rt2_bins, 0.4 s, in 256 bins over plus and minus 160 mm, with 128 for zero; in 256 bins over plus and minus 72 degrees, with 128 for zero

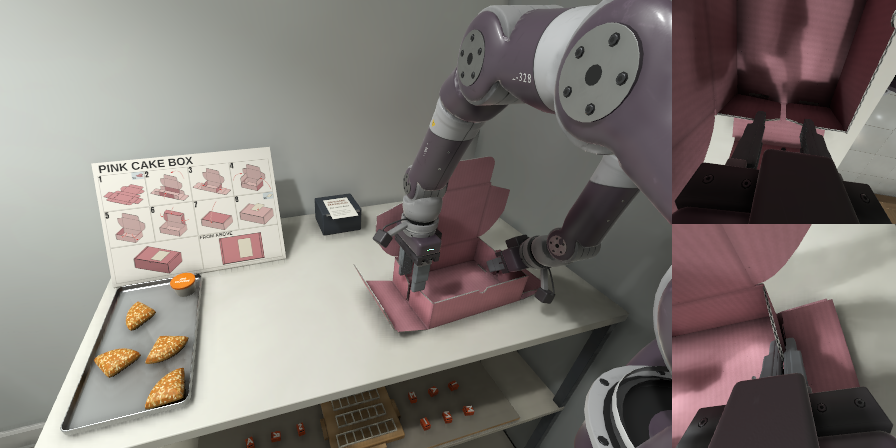R 552 -122 894, 67 2 -74, 4 -100 1, 7. L 520 126 941, 0 -1 -100, -100 -5 0, 45. Base. Camera 33 424 1418, 82 -22 -53, -26 -96 -1

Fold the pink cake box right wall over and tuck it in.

0 128 128 131 128 128 128 255 128 128 128 128 128 128 130 128 128 128
